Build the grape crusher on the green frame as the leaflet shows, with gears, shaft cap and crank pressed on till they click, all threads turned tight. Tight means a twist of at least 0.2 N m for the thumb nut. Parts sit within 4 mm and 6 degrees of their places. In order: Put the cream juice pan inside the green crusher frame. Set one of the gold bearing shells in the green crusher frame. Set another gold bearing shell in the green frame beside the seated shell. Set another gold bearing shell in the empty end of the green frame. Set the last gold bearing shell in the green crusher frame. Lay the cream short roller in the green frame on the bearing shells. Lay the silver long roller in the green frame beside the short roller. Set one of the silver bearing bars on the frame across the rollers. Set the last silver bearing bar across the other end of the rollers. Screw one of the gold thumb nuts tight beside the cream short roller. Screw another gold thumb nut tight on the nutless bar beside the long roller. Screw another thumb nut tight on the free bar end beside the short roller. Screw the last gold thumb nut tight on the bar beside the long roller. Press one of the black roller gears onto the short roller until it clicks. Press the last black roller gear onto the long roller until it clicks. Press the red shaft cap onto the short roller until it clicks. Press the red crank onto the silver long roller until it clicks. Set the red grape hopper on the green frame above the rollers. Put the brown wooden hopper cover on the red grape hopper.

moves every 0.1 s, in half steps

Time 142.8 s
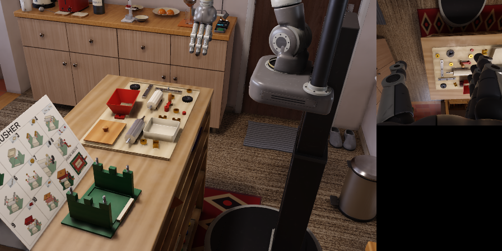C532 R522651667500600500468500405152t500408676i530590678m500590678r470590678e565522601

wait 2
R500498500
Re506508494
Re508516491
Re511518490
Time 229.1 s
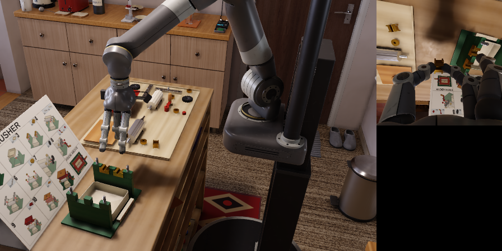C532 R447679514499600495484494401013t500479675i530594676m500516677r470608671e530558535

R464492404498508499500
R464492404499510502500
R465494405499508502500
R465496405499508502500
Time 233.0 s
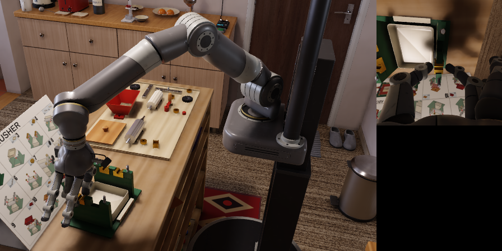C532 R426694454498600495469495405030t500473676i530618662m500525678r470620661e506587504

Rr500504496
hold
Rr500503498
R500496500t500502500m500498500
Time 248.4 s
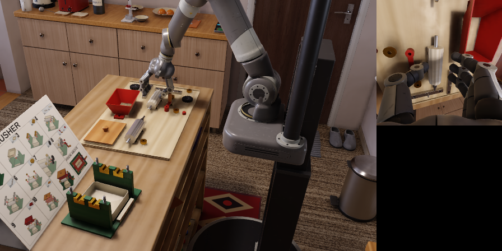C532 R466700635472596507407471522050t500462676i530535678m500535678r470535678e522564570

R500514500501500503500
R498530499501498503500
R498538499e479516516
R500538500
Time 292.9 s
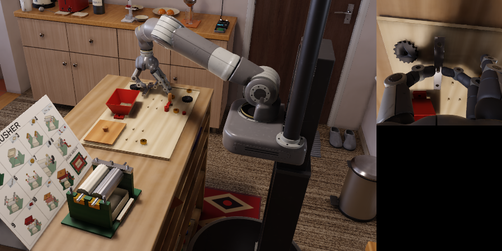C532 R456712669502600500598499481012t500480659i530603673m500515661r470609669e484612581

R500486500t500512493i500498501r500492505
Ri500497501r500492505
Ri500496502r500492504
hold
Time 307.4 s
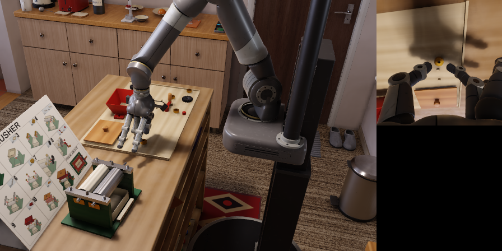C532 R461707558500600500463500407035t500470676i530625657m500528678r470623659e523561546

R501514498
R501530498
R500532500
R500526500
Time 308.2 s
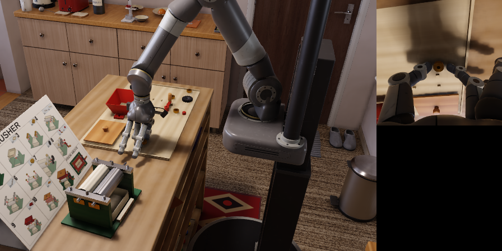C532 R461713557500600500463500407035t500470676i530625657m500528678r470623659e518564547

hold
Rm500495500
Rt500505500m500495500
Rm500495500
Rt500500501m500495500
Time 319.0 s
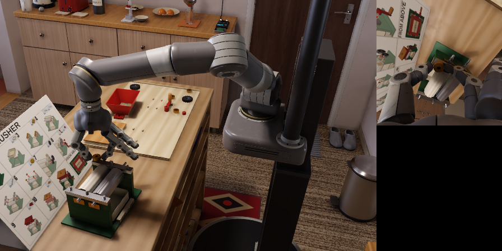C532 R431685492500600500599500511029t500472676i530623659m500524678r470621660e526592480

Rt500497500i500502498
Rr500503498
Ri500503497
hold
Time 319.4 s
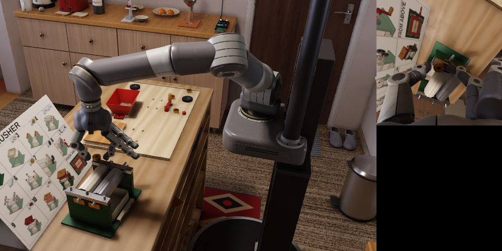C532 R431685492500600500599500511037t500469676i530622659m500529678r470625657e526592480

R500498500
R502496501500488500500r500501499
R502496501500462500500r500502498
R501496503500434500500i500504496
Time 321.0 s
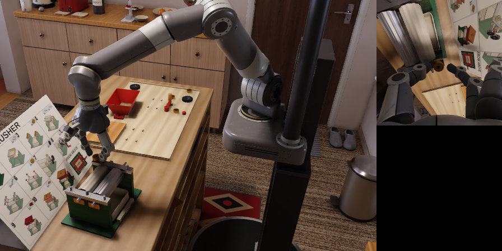C532 R430684492500600500413500549037t500469676i530622659m500529678r470622659e519574507

R501500498500396500500
R500498500500396500500
R500500500500396500500
R501500498500396500500
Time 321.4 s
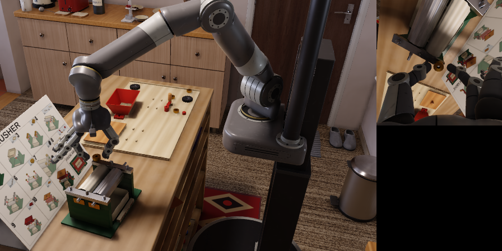C532 R430684492500600500405500470037t500469676i530622659m500529678r470622659e517572514

R501498498500394500500
R500498500500394500500e492496521
R502500501500396500500
R503502499500396500500
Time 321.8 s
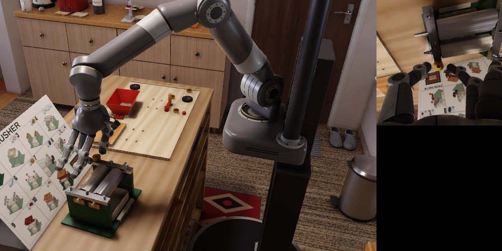C532 R431683491500600500457500410037t500469676i530622659m500529678r470622659e515571520

R502500501500396500500
R500500500500396500500
R500500500500396500500
R502502501500404500500
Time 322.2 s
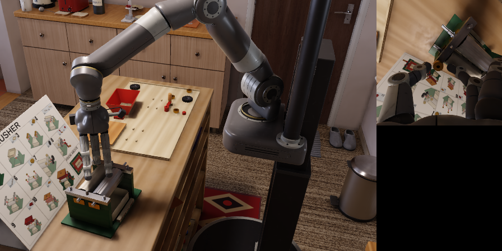C532 R431684491500600500527500404037t500469676i530622659m500529678r470622659e512571526

R502506501500420500500
R500506500500446500500
R500504500500476500500
hold
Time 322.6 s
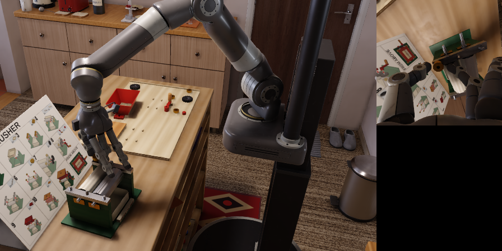C532 R431685491500600500572500431037t500469676i530622659m500529678r470622659e511571529

hold
hold
R499498502500500500500t500505500i500502498m500495500r500502498
R501498503
Rt500505500
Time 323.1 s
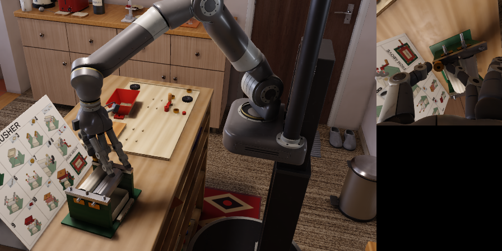C532 R431685492500600500572500431033t500471676i530622660m500527678r470622660e511571529

Rt500505500i500503497m500495500r500503497
R499500502t500505500m500495500
Rt500499500
Rt500499500m500495500
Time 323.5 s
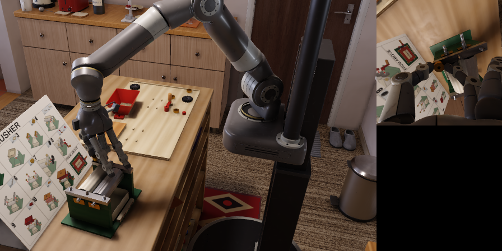C532 R431685492500600500572500431024t500474676i530620661m500521678r470621660e511571529

Rt500507498i500503497m500490497r500502498
Rt500515495i500499500m500480492r500499501
Rt500521492i500496504m500473487r500495504
Ri500494505r500493505
Ri500494504m500472487r500492506
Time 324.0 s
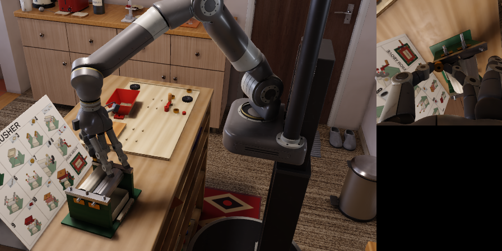C532 R431685492500600500572500430019t500477675i530616665m500519678r470617664e511571529

Ri500504497r500506495
hold
Ri500507494
Ri500504497r500507494
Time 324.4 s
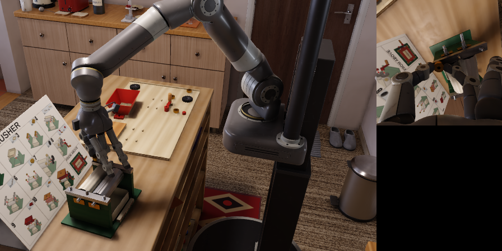C532 R431685492500600500572500430019t500477675i530618663m500519678r470620661e511571529

Ri500504497r500506495
Ri500504497
Ri500504497r500502498
hold
hold
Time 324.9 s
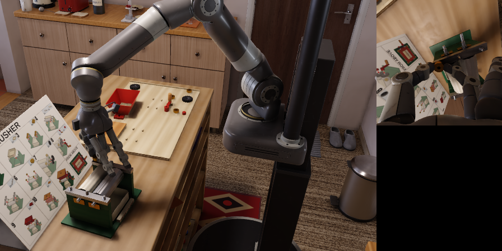C532 R431685492500600500572500430019t500477675i530622660m500519678r470625657e511571529

hold
R500498500500528500500e508498486
R500498500500558500500
R501498498500580500500
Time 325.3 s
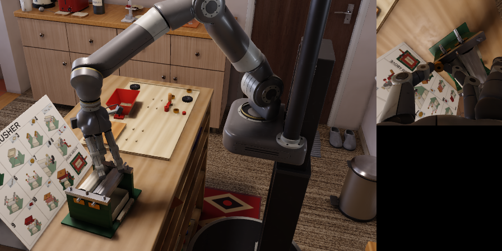C532 R431685492500600500548500412019t500477675i530622659m500519678r470625657e512571527

R500498500500598500500
R500500500500606500500
R500500500500606500500
R500498500500604500500
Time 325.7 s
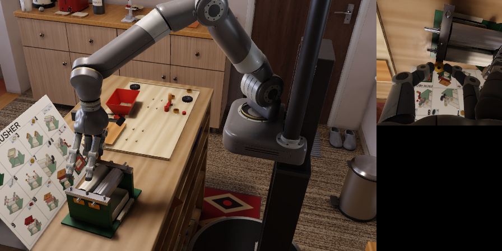C532 R431685492500600499480499402019t500477675i530622659m500519678r470625657e514571522

R500500500500606500500e512502468
R500500500500606500500
R500498500501606498500
R500500500501606498500
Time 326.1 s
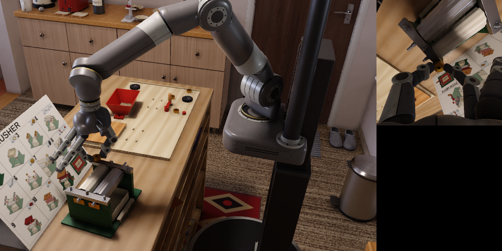C532 R431685492501600500409500458019t500477675i530622659m500519677r470625657e516572515

R502500501500606500500
R503498499500604500500
R502500501500604500500e512510463
R500500500500606500500
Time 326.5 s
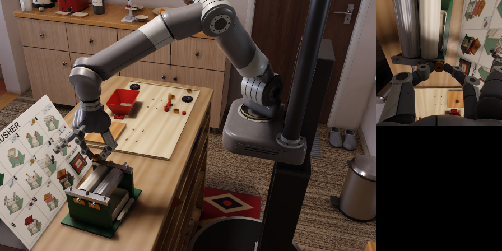C532 R431685492500600500407500538019t500477675i530622659m500519678r470625657e518573509

R501500498500606500500
R502500501500606500500
R502500501501604498500
R500500500501604498500
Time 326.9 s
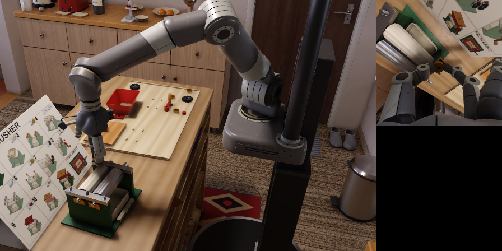C532 R431685492500600500455500589019t500477675i530622659m500519678r470625657e521576501

R500500500500606500500
R502500501500606500500e514524457
R502500501500604500500
R500500500500606500500
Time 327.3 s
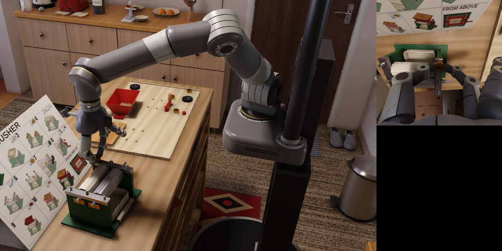C532 R431685492500600500535500594019t500477675i530622659m500519678r470625657e523581492

R502500501500606500500
R502500501500604500500
R500500500500602500500
R500500500500588500500
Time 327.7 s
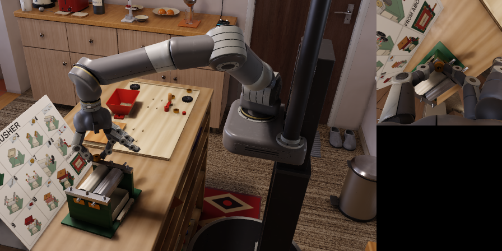C532 R431685492500600500595500531019t500477675i530622659m500519678r470625657e525589483

R500500500500566500500
R500500500500536500500
hold
hold
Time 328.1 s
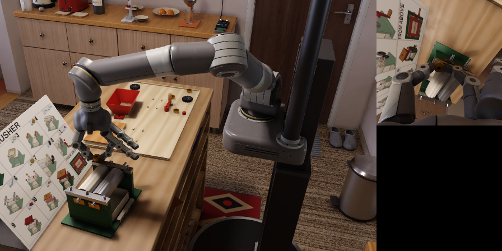C532 R431685492500600500600500508019t500477675i530622659m500519678r470625657e526592480

Rt500514495i500503497m500478491r500503497
R502500501500500500500t500505499i500501499m500492498r500501499
Rt500499500i500499500m500501500r500501500
R500500500t500498500i500499501m500502500
Rt500497500m500503500
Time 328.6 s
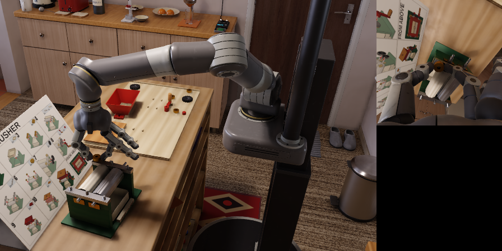C532 R431685492500600500600500508023t500475676i530622659m500521678r470624658e526592480

Rt500496500m500504500r500501499
Rt500493500m500507500
Rt500496500i500501499
hold
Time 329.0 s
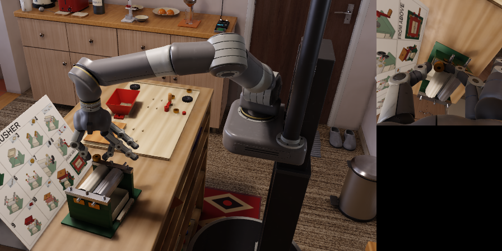C532 R431685492500600500600500508034t500470676i530623659m500527678r470623658e526592480

Rt500499500
Ri500501499
hold
R502498501500496500500
R500496500500472500500e500490507
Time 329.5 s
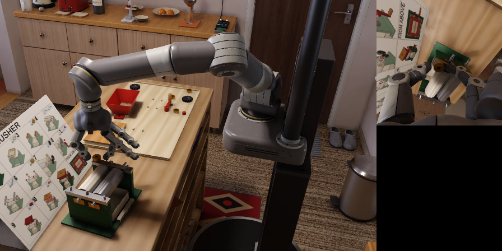C532 R431685492500600500599500512037t500469676i530624657m500529678r470623658e526592480

R500496500500442500500
R499496502500416500500
R499496502500398500500
R499496502500390500500
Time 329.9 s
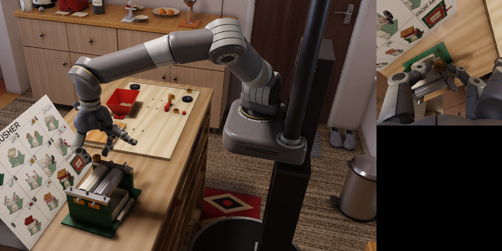C532 R431684492500600500569500572037t500469676i530624657m500529678r470623658e525585487

R500498500500388500500
R500498500499388502500
R499498502497388501500e491476539
R499498502500390500500
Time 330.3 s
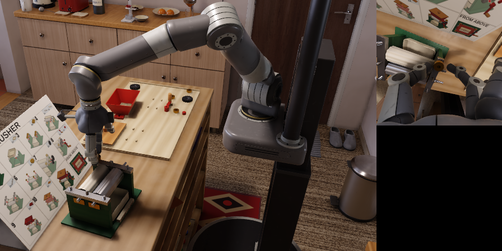C532 R431684492500600500499500600037t500469676i530624657m500529678r470623658e523578497

R498500499500390500500
R498500499500390500500
R500498500500390500500
R500500500500390500500
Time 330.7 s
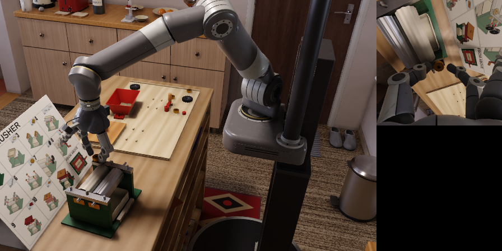C532 R430684492500600500417500556037t500469676i530624657m500529678r470623658e520574505

R500500500500390500500
R500500500500392500500
R501498498500394500500
R501500498500394500500e492494525
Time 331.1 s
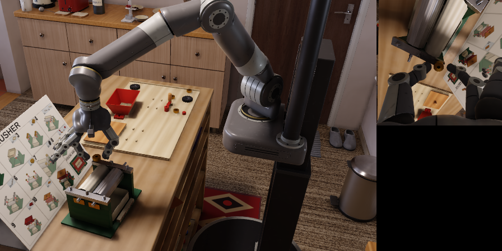C532 R430684492500600500403500475037t500469676i530624657m500529678r470623658e517572513

R500500500500394500500
R500500500500396500500
R500498500500394500500
R502500501500394500500
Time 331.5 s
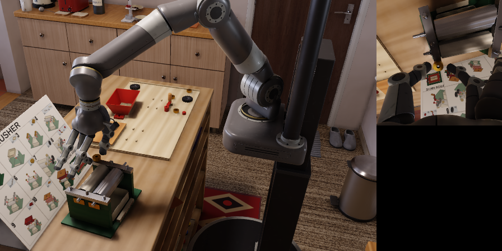C532 R430684491500600500453500412037t500469676i530624657m500529678r470623658e515571519

R502500501500394500500e492498521
R502500501500394500500
R501500498500396500500
R500504500500404500500
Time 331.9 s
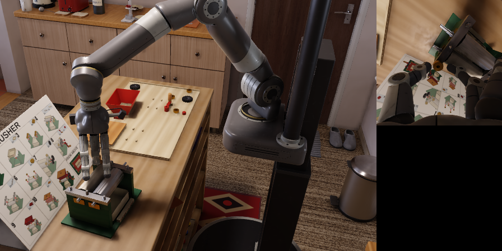C532 R431684491500600500531500405037t500469676i530624657m500529678r470623658e513571525

R502506501500420500500
R502506501500446500500
R500502500500478500500
R500502500500496500500
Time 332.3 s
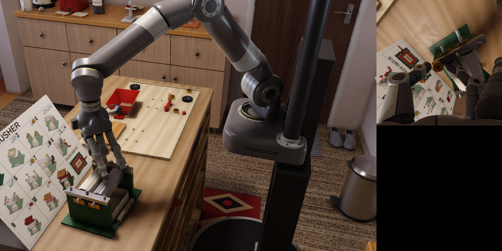C532 R431685491500600500561500421037t500469676i530624657m500529678r470623658e511571528

hold
hold
R501500503t500505500m500496500
hold
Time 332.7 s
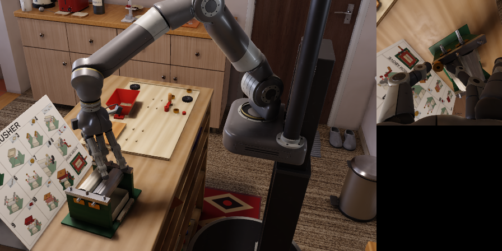C532 R431685492500600500561500421033t500471676i530624657m500527678r470623658e511571528

R501500503t500505500m500496500
Rt500505500m500496500
Rt500505500m500496500
Rt500501500m500496500
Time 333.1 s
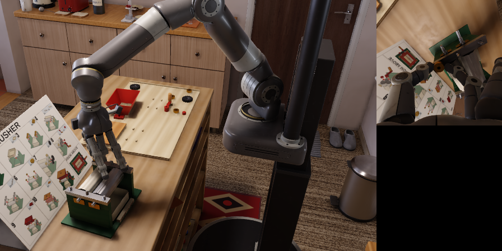C532 R431685492500600500561500420024t500475676i530624657m500522678r470623658e511571528

Rm500496500
Rt500501499m500500501
Rt500509497i500497502m500490496r500499500
Rt500516494i500493506m500480491r500496503
Rt500521492i500492506m500473487r500493506
Ri500492506r500494505
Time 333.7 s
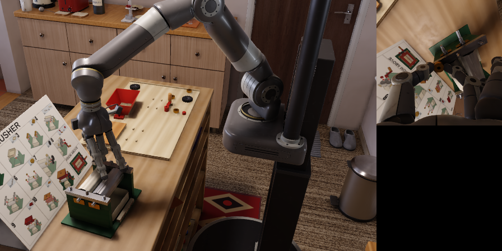C532 R431685492500600500561500420019t500477675i530619662m500519677r470616665e511571528

Ri500492506r500495504
Ri500492505r500495503
Ri500509493r500504497
Ri500510492r500506496
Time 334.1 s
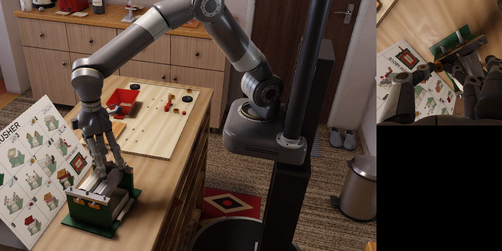C532 R431685492500600500561500420019t500477675i530612666m500519677r470611668e511571528

Ri500510492r500508494
Ri500506495r500505496
Ri500503498r500505496
Ri500502499r500504496
